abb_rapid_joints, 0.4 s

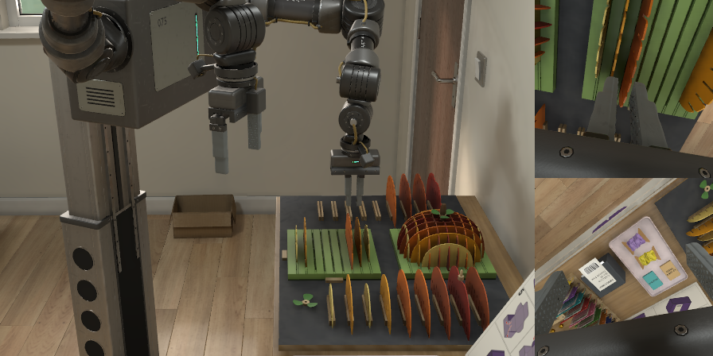R joints 139 45 -131 117 -73 27 154, 454 -356 448, 0 0 -100, 0 100 0, 110. L joints 88 18 -116 98 -64 -5 102, 494 150 158, 0 0 -100, -92 -40 0, 13. Torso joints 887. Base. Camera 984 -1385 888, -39 84 -39, 91 42 -2
T_ROB_R: MoveAbsJ [138.8,45.3,-130.7,117.1,-72.8,27.4,154.0], vmax, fine, tool0;
T_ROB_R: g_MoveTo 110.0;
T_ROB_L: MoveAbsJ [88.0,18.3,-115.6,97.7,-64.2,-5.5,101.9], vmax, fine, tool0;
T_ROB_L: g_MoveTo 13.1;
Set_torso [887.5];
Set_base [0.0,0.0,0.0];

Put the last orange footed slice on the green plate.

T_ROB_R: MoveAbsJ [138.9,45.4,-130.8,117.1,-72.9,27.4,153.9], vmax, fine, tool0;
T_ROB_L: MoveAbsJ [90.6,30.6,-118.3,100.1,-62.5,-4.3,91.7], vmax, fine, tool0;
T_ROB_L: g_MoveTo 26.1;
